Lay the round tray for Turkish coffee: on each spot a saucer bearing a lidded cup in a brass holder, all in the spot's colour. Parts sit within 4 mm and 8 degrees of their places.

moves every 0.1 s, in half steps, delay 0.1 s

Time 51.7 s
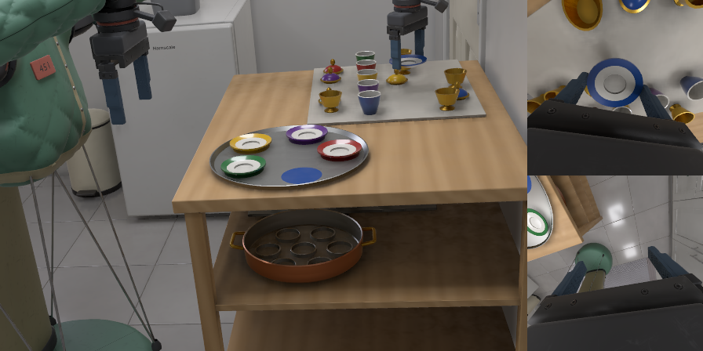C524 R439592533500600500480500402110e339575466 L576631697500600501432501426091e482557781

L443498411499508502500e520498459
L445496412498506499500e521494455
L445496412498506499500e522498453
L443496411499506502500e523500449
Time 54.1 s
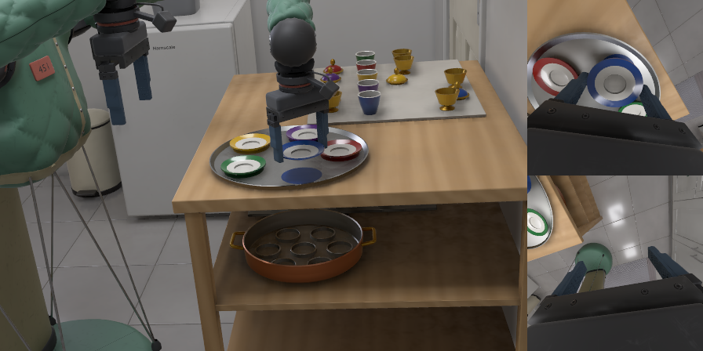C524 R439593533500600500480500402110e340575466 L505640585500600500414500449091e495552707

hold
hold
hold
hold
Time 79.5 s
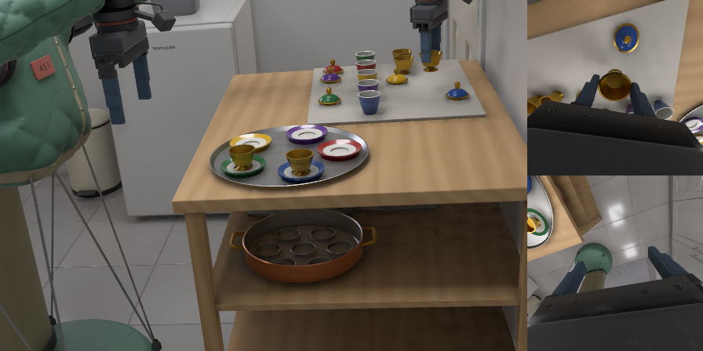C524 R439592533500600500480500402110e339575466 L586626686501600501448501414054e488554766

L409500450e494492508
L406496448e495488503
L405498449e497492500
L409498450e500496497
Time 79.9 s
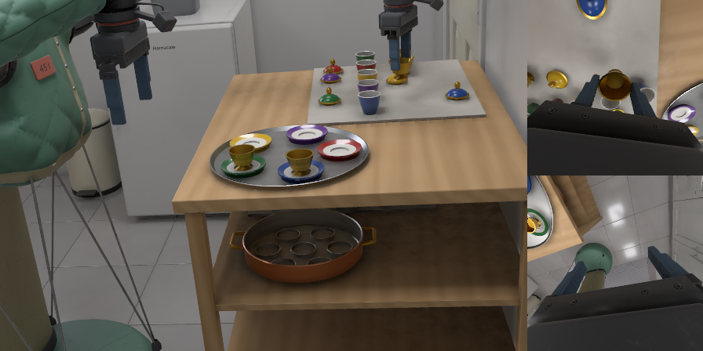C524 R439593533500600500480500402110e339575466 L566626675501600500448501414054e485550771

L409498450e502494491
L408498449e503494490
L409498450e505492484
L409498450e506490479
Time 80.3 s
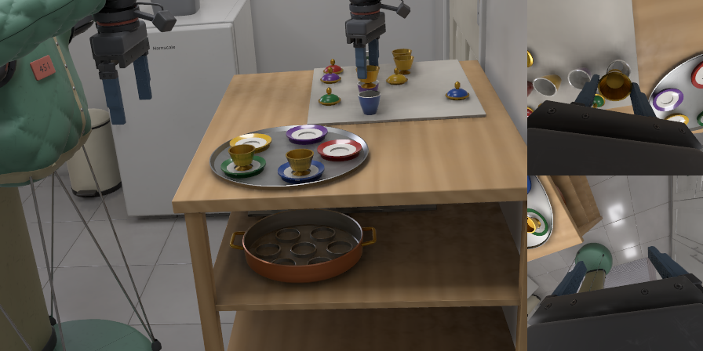C524 R439593533500600500480500402110e339575466 L546626664501600500448501414054e483547772

L409498450e508492478
L405498449e508492473
L409498450e510492472
L409498450e511492468
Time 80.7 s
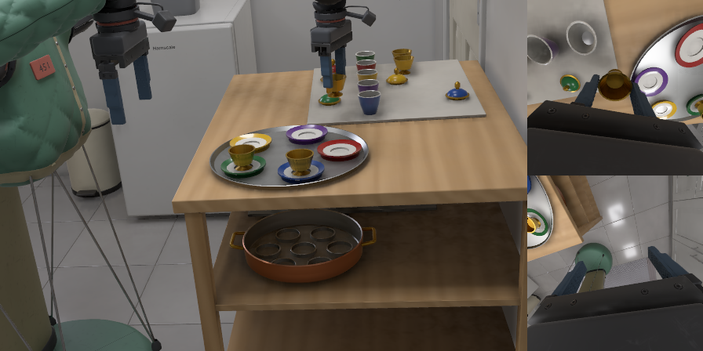C524 R439593533500600500480500402110e340575466 L523626652500600500448501414054e484542768

L409496450e512490463
L408496449e513490459
L406496450e514488454
L408502452e514490450
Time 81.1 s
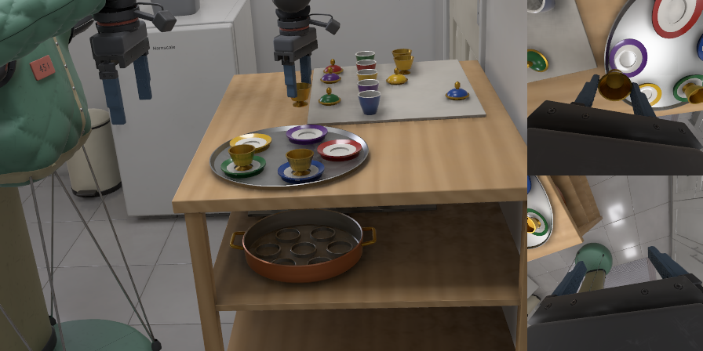C524 R439593533500600500480500402110e340575466 L506626642501600500448501414054e485539763

L412506453e515494446
L415518455e518504445
L428528462e518510445
L453536475e518516458
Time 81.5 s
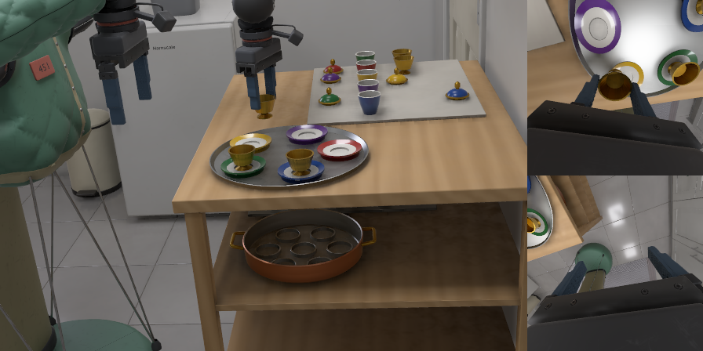C524 R439593533500600500480500402110e340575466 L486628631500600501448501414054e487536752

L476534488e516522474
L490520500e510518488
Le505510491
hold
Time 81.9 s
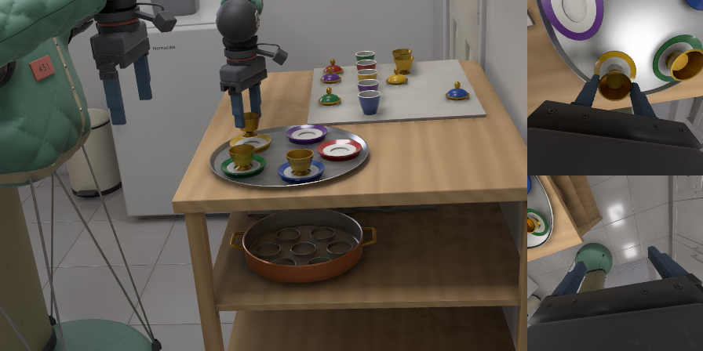C524 R440593533500600500480500402110e340575466 L480635628500600500448500414054e489539747

hold
hold
hold
L500498503
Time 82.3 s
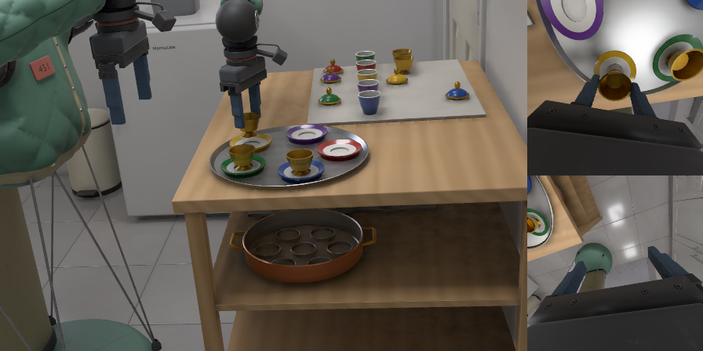C524 R439593533500600500480500402110e340575466 L480635628500600500448500414054e489539747

hold
L499496502
hold
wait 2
L499514502
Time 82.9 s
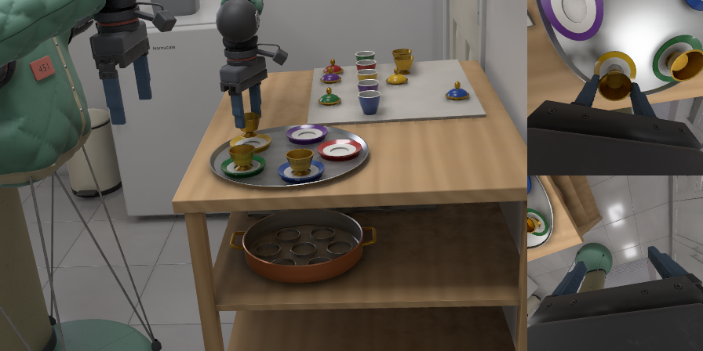C524 R439593533500600500480500402110e340575466 L480635628500600500448500414054e489539747

L499528502
L499530502
L499520502
hold
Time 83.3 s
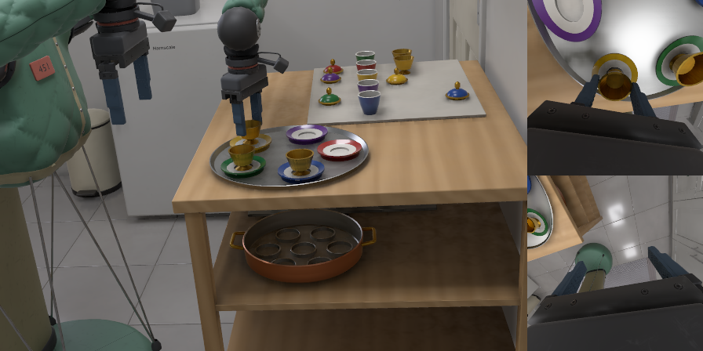C524 R439593533500600500480500402110e340575466 L480640628500600500448500414054e490542746

hold
hold
hold
L497500503500500500518
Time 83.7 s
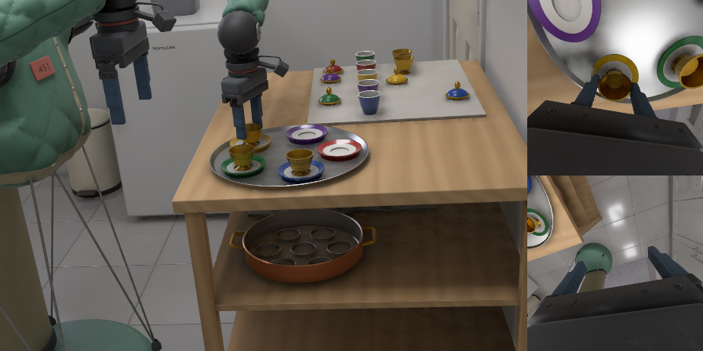C524 R439593533500600500480500402110e340575466 L480641628500600500448500414054e490542746

hold
hold
hold
L499494502
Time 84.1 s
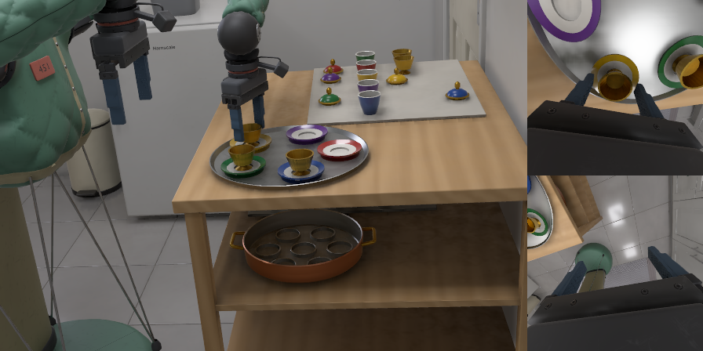C524 R439593533500600500480500402110e340575466 L480642628500600500448500414072e490543746

L499478502e499492494
L502458504e495482503
L515440520e488480524
L528436538500502500500e484486546
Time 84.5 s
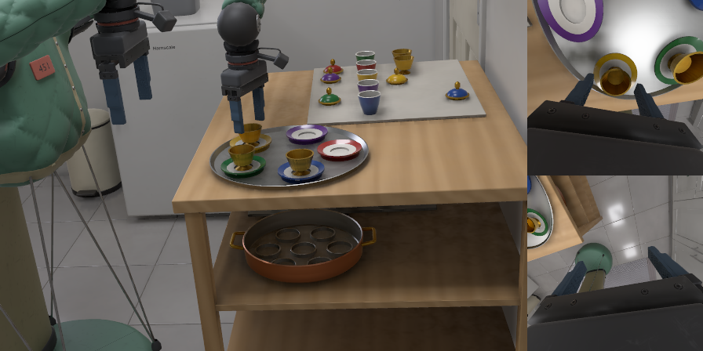C524 R439593533500600500480500402110e340575466 L481636628500600500448500414072e489540747

L548450559500504500500e481496562
L562470576500506500500e481510569
L567490579500508500500e483520569
L567498579500508500500e484524562
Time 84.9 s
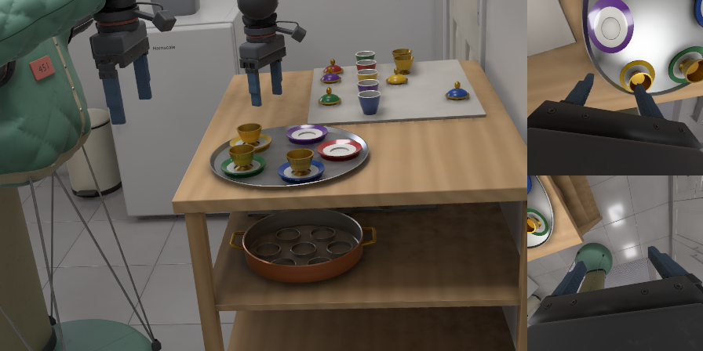C524 R439592533500600500480500402110e340575466 L492627641500600500445500416072e484538761

L567500579500506500500e484524559
L569500581500506500500e483524556
L569502581500508500500e483524550
L567504579501508498500e485526544
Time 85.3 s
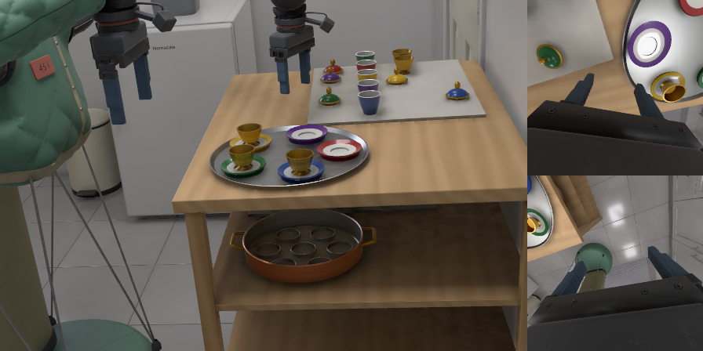C524 R439593533500600500480500402110e340575466 L509627658499600500440499420072e480542777

L567502579501506498500e486524540
L567500579500506500500e486522537
L569500581500508500500e487522533
L569500581501508498500e487522528
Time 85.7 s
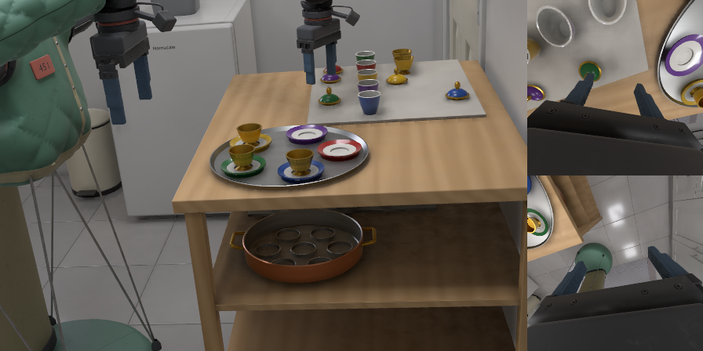C524 R439593533500600500480500402110e339575466 L524628676499600500436499423072e475547788

L567500579501506498500e491518521
L569502581501506498500e491518521
L567500579500506497500e495520516
L567502582500506500500e496522515
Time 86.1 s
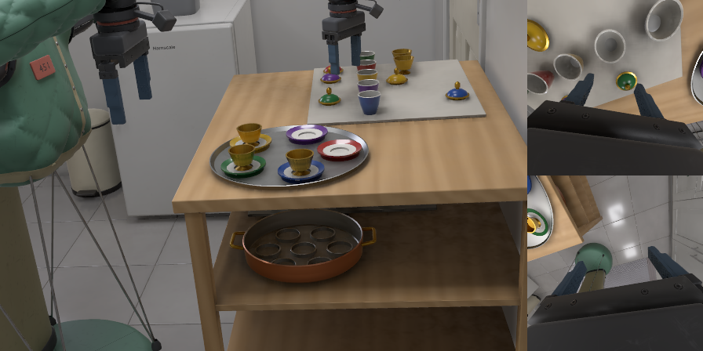C524 R439592533500600500480500402110e339575466 L540629693500600500432500427072e471550796

L569502584500508500500e499518507
L567502579501508498500e502518504
L569500581501506498500e504518501
L568500578500506500500e509518495
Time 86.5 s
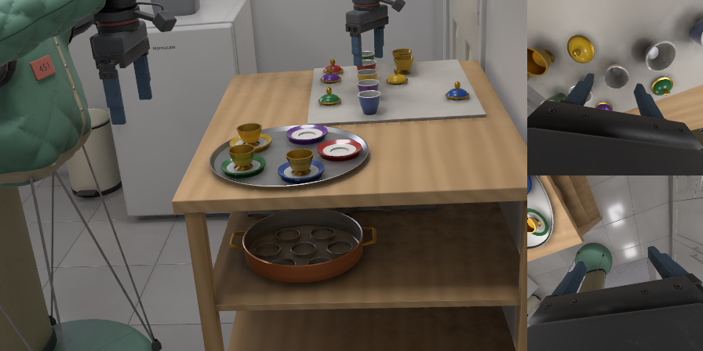C524 R439592533500600500480500402110e339575466 L556630710500600500428500431072e469554800

L569502581500508500500e512520492
L567504579500508497500e514518488
L564506577500506497500e514514486
L559506570501506498500
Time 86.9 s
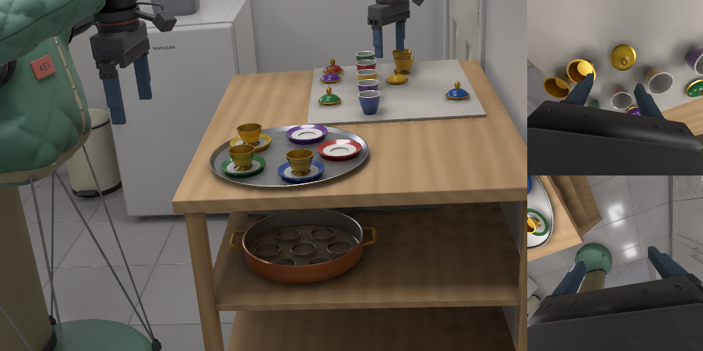C524 R439593533500600500480500402110e339575466 L572631727499600499424499435072e469557801

L544510553
L528514533501502498500
L513508516
L503500505
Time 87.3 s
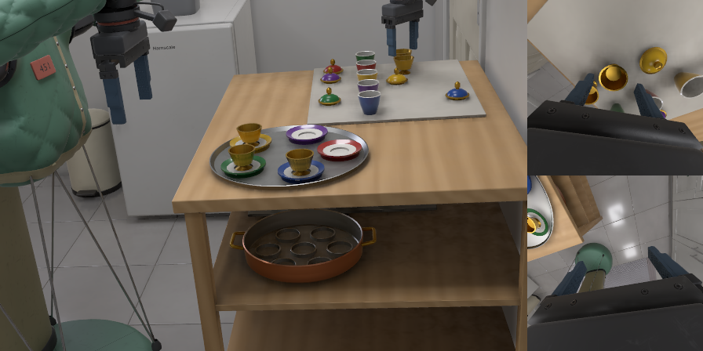C524 R439592533500600500480500402110e339575466 L581634737499600500422499437072e471560799

hold
hold
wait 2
L497498500
hold
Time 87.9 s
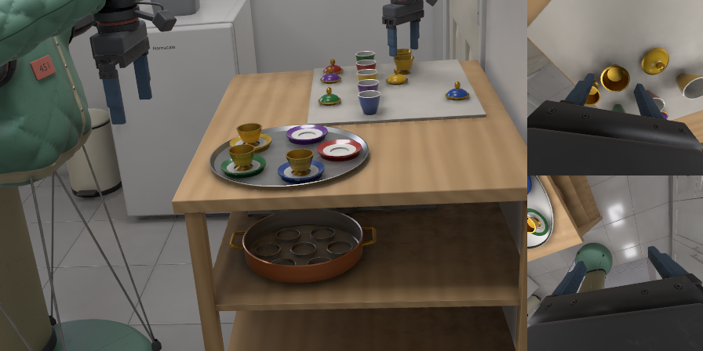C524 R439592533500600500480500402110e339575466 L581634737500600500422500437072e471560799

hold
L497514500
L497528500
L497532500
L499524502
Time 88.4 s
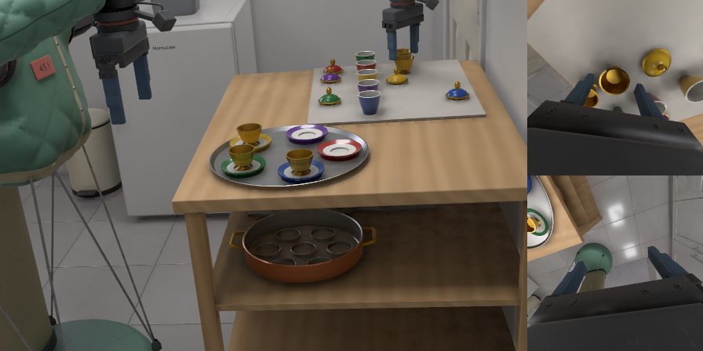C524 R439592533500600500480500402110e339575466 L581638737500600500422500437072e472562799

L499512502e511506486
hold
hold
hold
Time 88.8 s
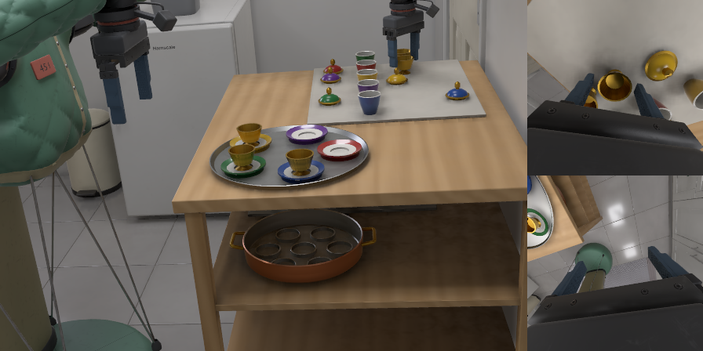C524 R439592533500600500480500402110e339575466 L581641737500600500422500437072e472563799

L497496500500500500460
L497498500500500500460
L499498502500500500460
hold
L496496502500500500460
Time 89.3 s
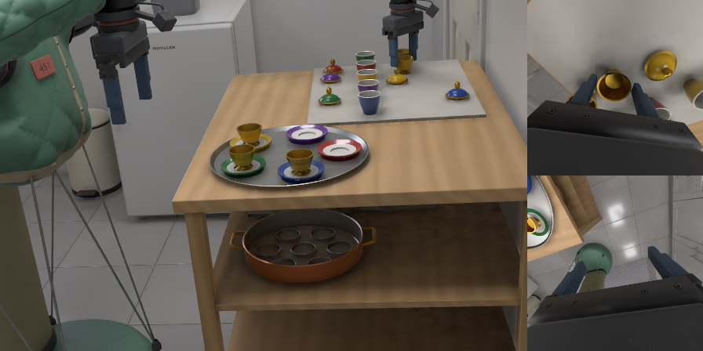C524 R439593533500600500480500402110e339575466 L581641737500600500422500437054e472563799

L496496502500500500490
L499494502498500499490
L498478499498500499490
L493458492
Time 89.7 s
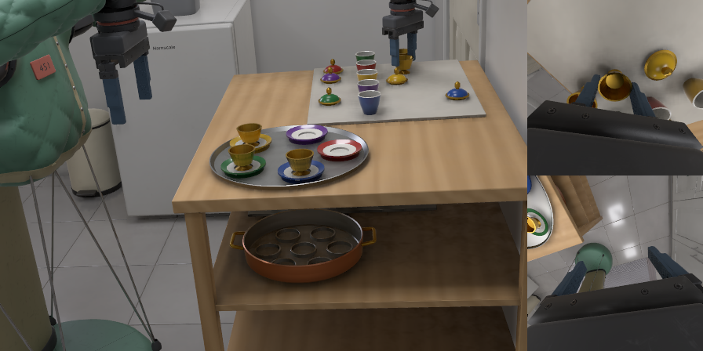C524 R439592533500600500480500402110e339575466 L581641737500600500422500437053e472563799

L487438472
L477432448e513470474
L467448422e519472467
L461466407e522478463
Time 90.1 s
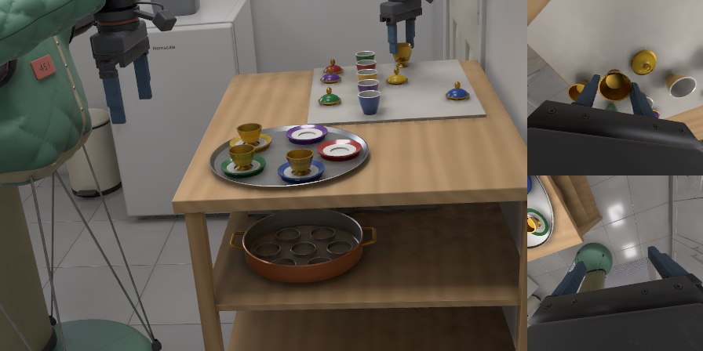C524 R439592534500600500480500402110e339575466 L578630731500600500422500437053e471558799

L458484399
L458494399
L457500404e528494456
L456498401499502502500e530490450
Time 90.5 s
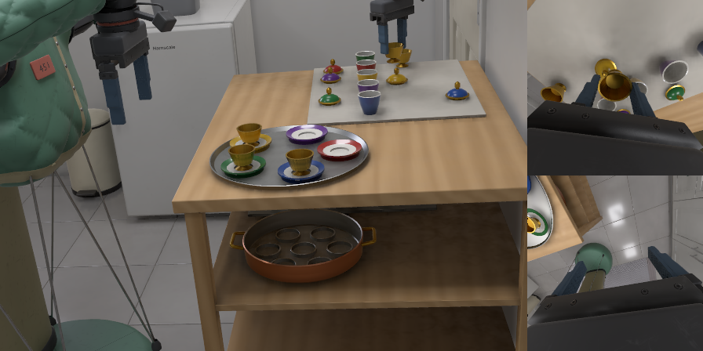C524 R439593533500600500480500402110e339575466 L568626706500600500422500437053e475553791

L458494399e531490445
L458496399e532496444
L456498398e532498441
L458498402e532496438
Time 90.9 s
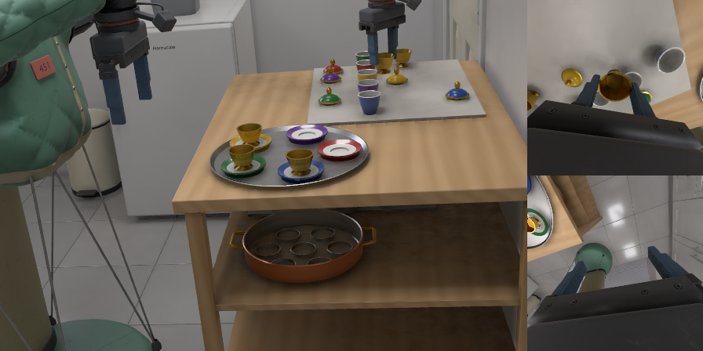C524 R439593533500600500480500402110e339575466 L560626687500600500422500437053e479550783

L458498402e533496434
L458496402e532498431
L456498401e530496427
L458496399e530496421
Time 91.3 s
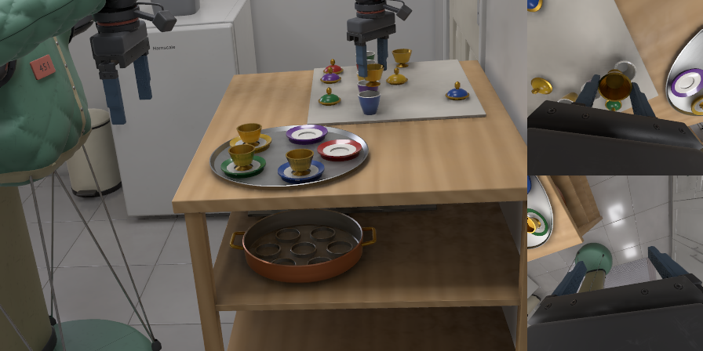C524 R439593533500600500480500402110e339575466 L550626665500600500422500437053e484548771

L458496399e528498420
L458498399e528500417
L456498401e526500413
L458496402e523502414
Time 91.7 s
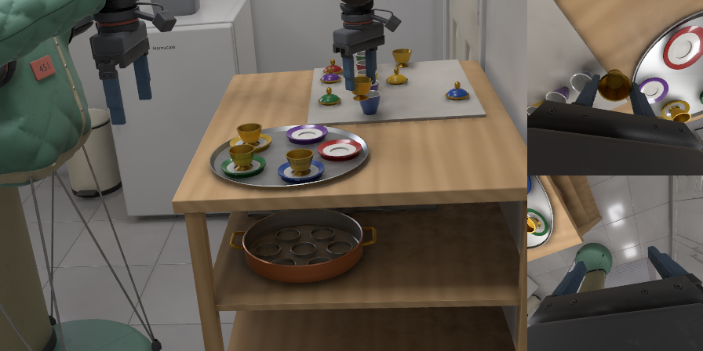C524 R439593533500600500480500402110e339575466 L541626642500600500422500437053e489546755

L458498399e521506409
L460502403e520510408
L462516410e517514411
L466528421e515520417
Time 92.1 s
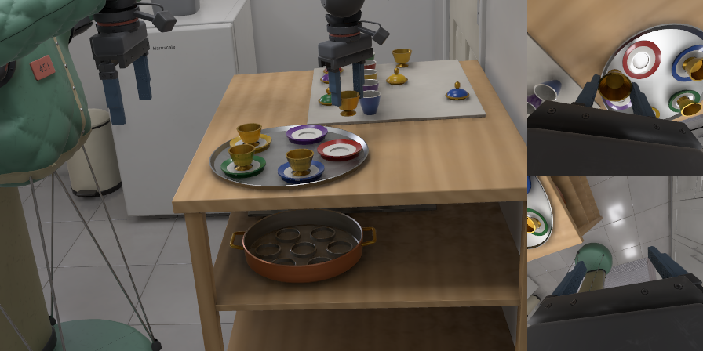C524 R439593533500600500480500402110e340575466 L530627617500600500422500437053e493545734

L474536449
L488534477
L497520495
hold
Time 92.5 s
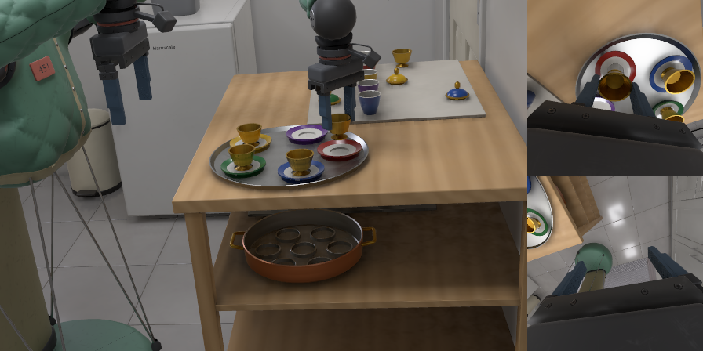C524 R439593533500600500480500402110e340575466 L526635607500600500422500437053e495549726

L497496503
hold
hold
hold
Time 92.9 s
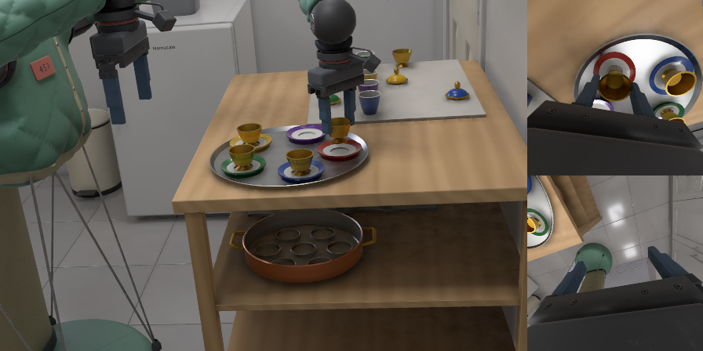C524 R439592533500600500480500402110e340575466 L526635607500600500422500437053e495549726

hold
L499496504
hold
hold
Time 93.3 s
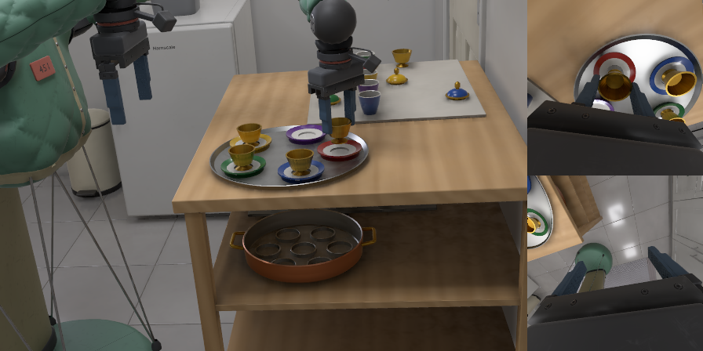C524 R439593533500600500480500402110e340575466 L526635607500600500422500437053e495549726

hold
L497514503
L497528503
L499528502
L500518503
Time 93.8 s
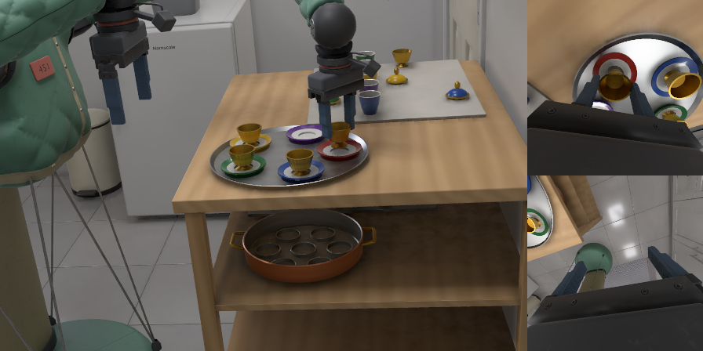C524 R439593533500600500480500402110e340575466 L526639607500600500422500437053e495551726

L497508503
Le503504484
hold
L499498502
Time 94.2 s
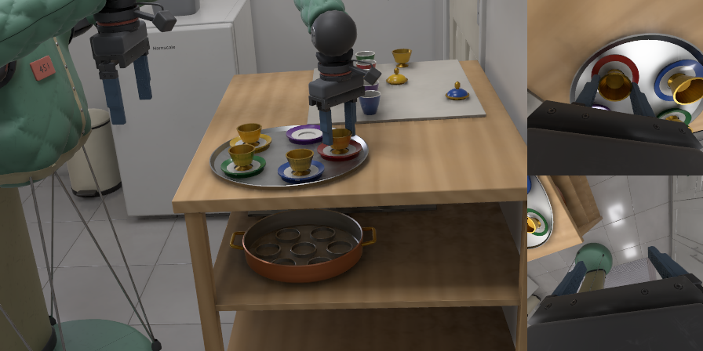C524 R439592533500600500480500402110e340575466 L526641607500600500422500437053e495552726

L500498503500500500519
hold
hold
hold
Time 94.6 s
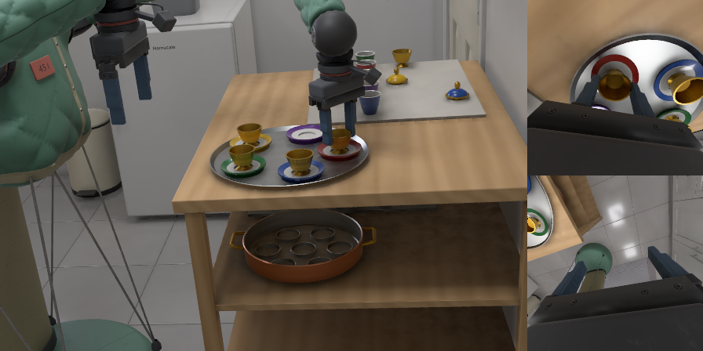C524 R439593533500600500480500402110e340575466 L526641607499600500422500437061e495551726

L497494503
L499478502
L499458504
L505440522
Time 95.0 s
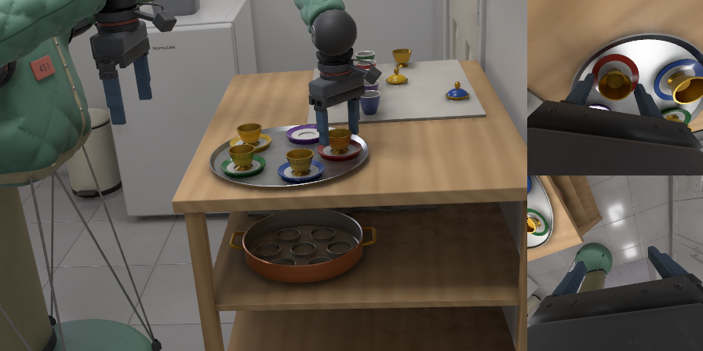C524 R439593533500600500480500402110e340575466 L526640607500600500422500437072e495551726

L513434544500498500500e490474528
L522448572500496500500
L528470589500494500500
L534488599500494500500e491508565
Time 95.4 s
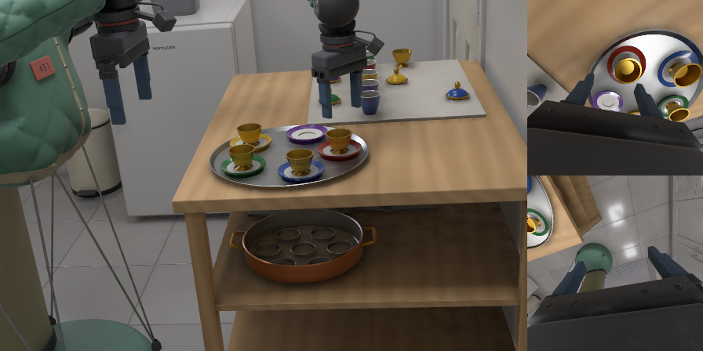C524 R439592533500600500480500402110e340575466 L529628616500600500423500436072e493545735

L535496597500494500500e490508561
L534500599500492500500e488512562
L532502600500492500500e487516564
L532500598500494500500e488516557
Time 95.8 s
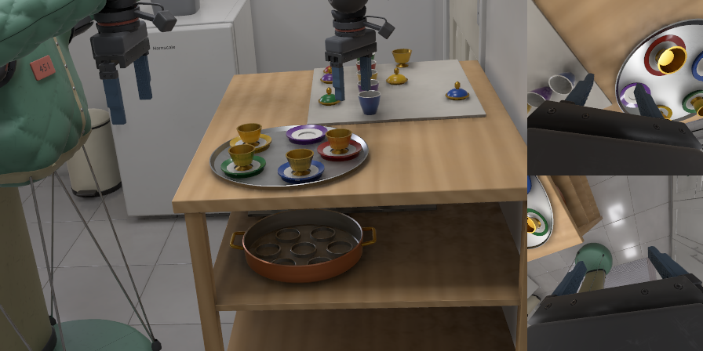C524 R439593533500600500480500402110e340575466 L538627637500600500426500432072e490545753

L534500602500494500500e486516556
L535500600500494500500e484514552
L535502600500494500500
L534502602503492500500
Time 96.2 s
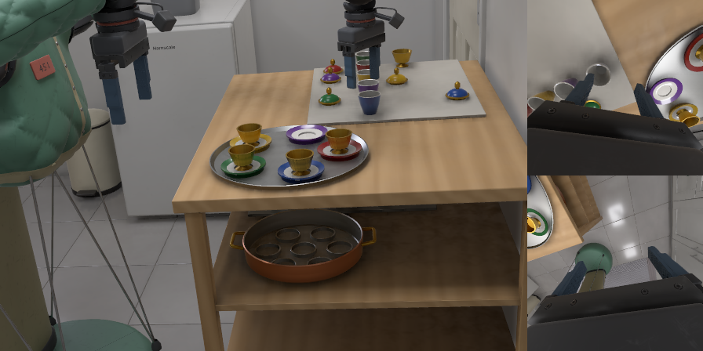C524 R439593533500600500480500402110e339575466 L546628659500600499430499429072e485547768

L532500600503492500500e482518547
L532500600500494500500e483512540
L534500599500494500500e482512539
L535500600500492500500e484518536
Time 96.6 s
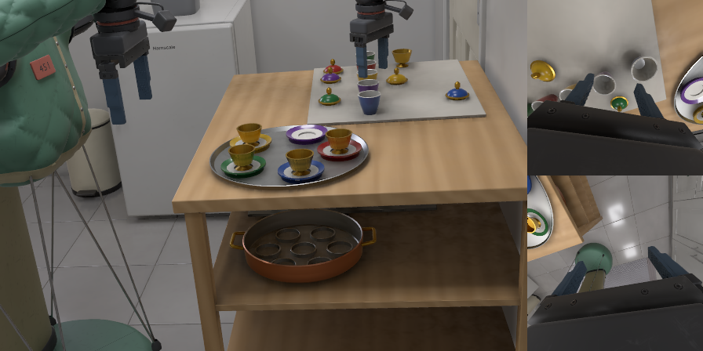C524 R439593533500600500480500402110e339575466 L554629680500600500433500425072e480550781

L535502600500492500500e484520536
L534502602501494498500e485516532
L534500599501494498500e486516527
L532500598500494500500e488518524
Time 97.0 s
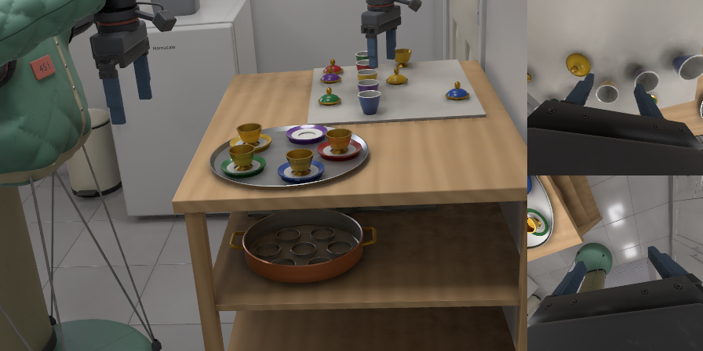C524 R439593533500600500480500402110e339575466 L564629705500600500438500422072e473553794

L532500598500494500500e491520521
L534500599500492500500e491516518
L534502602500492500500e494516513
L532502600501494498500e496516512
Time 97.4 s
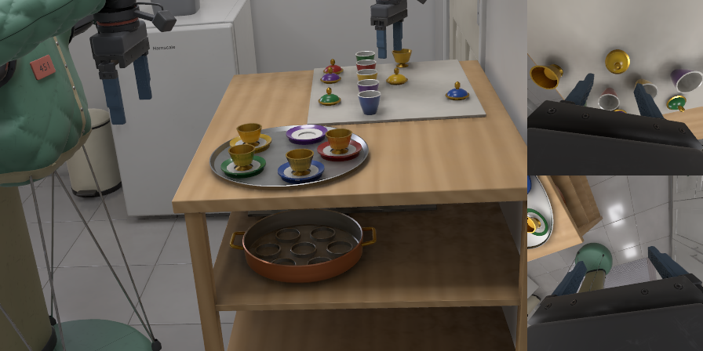C524 R439593533500600500480500402110e339575466 L572630726499600499442499418072e469556801

L534504599501494498500e499518507
L532504595500494500500e503520503
L528508584500494500500e507518498
L520512562501496498500
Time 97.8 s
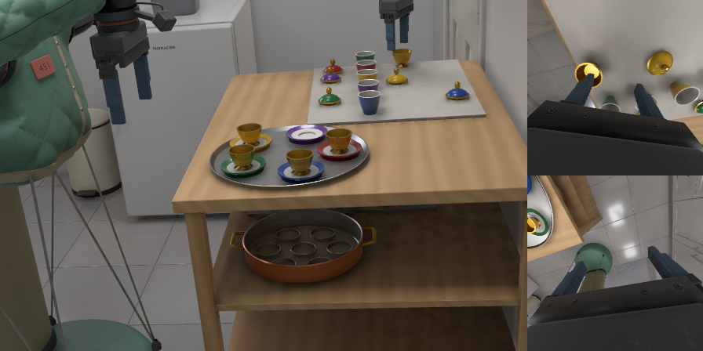C524 R439593533500600500480500402110e339575466 L579631745499600500446499416072e468558804

L513512541501498498500
L505508522
hold
hold
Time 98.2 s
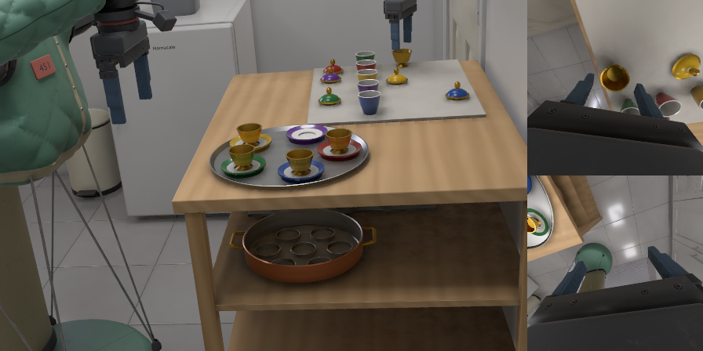C524 R439592534500600500480500402110e339575466 L583634755500600500447499415072e467561805

hold
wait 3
L498496499
hold
hold
